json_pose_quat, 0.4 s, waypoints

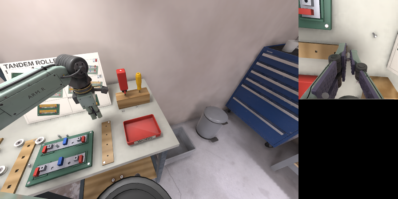R 642 109 74, 1 0 -100, 100 9 1, 7. Base. Head -18 43. Camera 235 -26 486, 70 -23 -68, -31 -95 0
{"arm": {"position": [0.642, 0.109, 0.074], "rotation": [0.001, 0.674, 0.739, 0.003], "gripper": 0.007}, "base": [0.000, 0.000, 0.000], "head": [-0.313, 0.742]}

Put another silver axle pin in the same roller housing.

{"arm": {"position": [0.587, 0.184, 0.077], "rotation": [0.001, 0.694, 0.720, 0.001], "gripper": 0.000}}
